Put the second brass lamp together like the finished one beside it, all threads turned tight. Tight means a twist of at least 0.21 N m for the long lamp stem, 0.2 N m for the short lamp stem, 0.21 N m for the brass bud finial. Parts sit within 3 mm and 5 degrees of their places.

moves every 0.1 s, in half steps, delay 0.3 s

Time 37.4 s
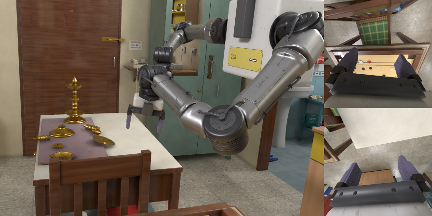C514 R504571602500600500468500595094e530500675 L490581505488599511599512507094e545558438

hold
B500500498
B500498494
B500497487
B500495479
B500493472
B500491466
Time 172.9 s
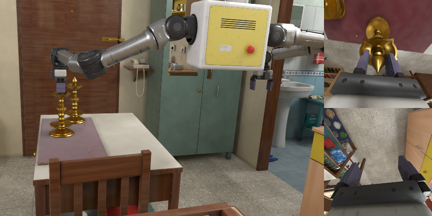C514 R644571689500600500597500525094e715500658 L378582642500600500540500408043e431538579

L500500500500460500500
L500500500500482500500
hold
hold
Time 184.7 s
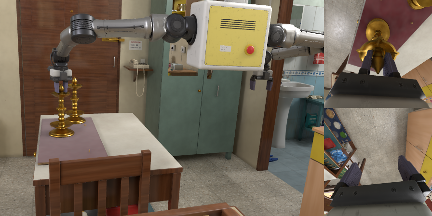C514 R644571689500600500597500525094e715500657 L378582642499600501580500560029e421503580

L502500498498502500513
hold
hold
hold
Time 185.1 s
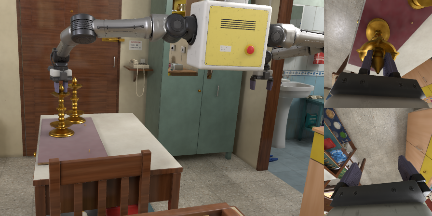C514 R644571689500600500597500525094e715500657 L378582642500600500580500559029e421503580

hold
hold
hold
hold
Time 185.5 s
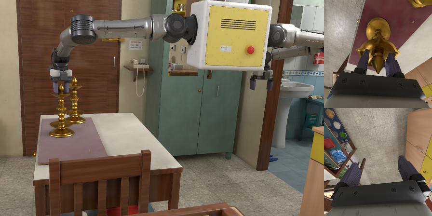C514 R644571689500600500597500525094e715500658 L378583641500600500581501559042e421504580

R500496500 L500498500
R500484500e498484500 L500486500e500476504
R500468500e500468500 L500466500e498454504
R500452500e500452500 L500450500e498436506
R500450500e500452500 L500450500e498438504
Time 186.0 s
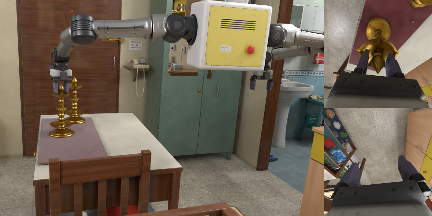C514 R644571689500600500597500525094e715500657 L378582642500600499581501559042e421503580

R500458500e500458500 L500458500e500452502
R500466500e500466500 L500466500e500466500
R500468500e500468500 L500468500e502468498
R500468500e500468500 L500470500e502472496
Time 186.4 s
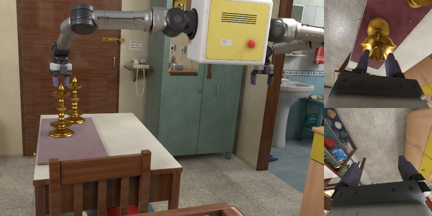C514 R644563689500600500597500525094e715491657 L378574642499600499581501559042e420492581

R500480500e500478500 L500480500e504492492
Le504504496
R500500500
hold
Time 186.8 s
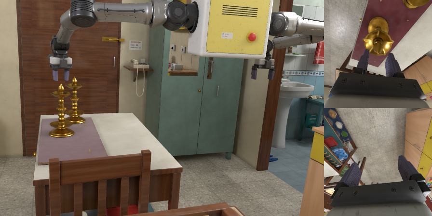C514 R644556689500600500597500525094e715484657 L378567642499600500581501559042e420485581

hold
L502498502502498500540
L508498512506490504540
L517498524510480510540
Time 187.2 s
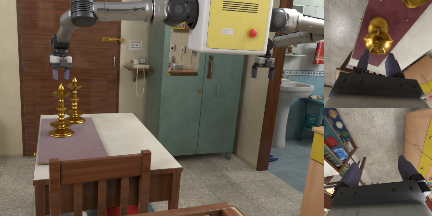C514 R644555689500600500597500525094e715483658 L378566642499600499581501559042e421486581

L533498543518462518540e496442514
L545500561529446521540e497442522
L552498569534440519539e498464516
L552498567536442515500e500504498
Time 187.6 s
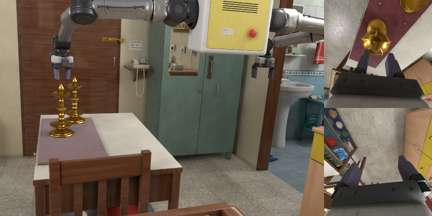C514 R644555689500600500597500525094e715483658 L380566644496600503577501564046e420482581

L552498567538442515500
L554498571544440515500
L558498575550438513500
L556494577554438511500
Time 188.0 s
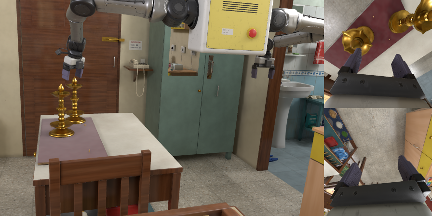C514 R644555689500600500597500525094e715483658 L389566657478596519547493588082e420475583

L554494575556442509500
L546494563550452507500
L533496545536466503500
L519496526522480501500
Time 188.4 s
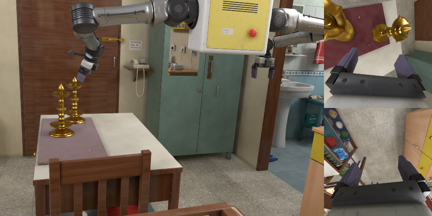C514 R644555689500600500597500525094e715483658 L400565671458584535509465593094e422497579

L506498510510492502500
hold
hold
hold
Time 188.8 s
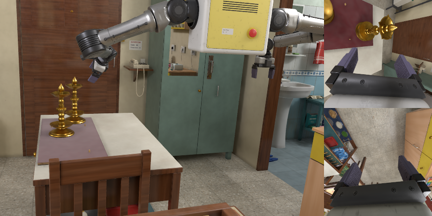C514 R644555689500600500597500525094e715483657 L408564682445571544488441580094e429518580

hold
hold
hold
hold
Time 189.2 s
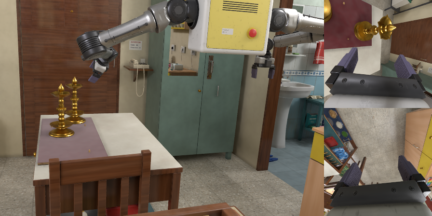C514 R644555689500600500597500525094e715483658 L408564682445570545488440579094e429519580

hold
hold
hold
hold
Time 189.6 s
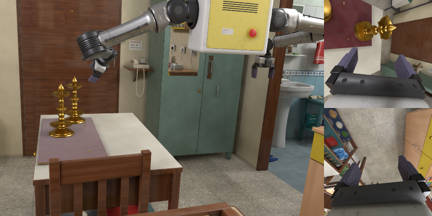C514 R644555689500600500597500525094e715483658 L408564682445570545488440579094e429519580

done
